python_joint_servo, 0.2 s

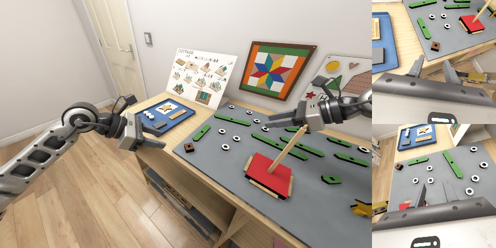R joints 98 85 -99 109 -58 45 -41, 467 -289 138, 48 62 -62, 79 -62 0, 42. L joints 33 47 -29 124 -99 69 -19, 413 92 101, 27 -74 -62, -94 -34 0, 48. Torso joints 367. Base. Head 1 39. Camera 125 1 401, 77 1 -63, 1 -100 0
right.servo_j([1.712, 1.484, -1.733, 1.906, -1.019, 0.783, -0.722])
right.gripper.move(0.042)
left.servo_j([0.571, 0.816, -0.501, 2.165, -1.729, 1.205, -0.324])
left.gripper.move(0.048)
torso.move(0.367)
base.move(0.000, 0.000, 0.000)
head.move(0.012, 0.686)

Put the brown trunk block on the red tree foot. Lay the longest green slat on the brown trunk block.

right.servo_j([1.613, 1.532, -1.767, 1.837, -0.888, 0.719, -0.959])
left.servo_j([0.602, 0.678, -0.612, 2.089, -1.851, 1.167, -0.321])
head.move(0.013, 0.686)
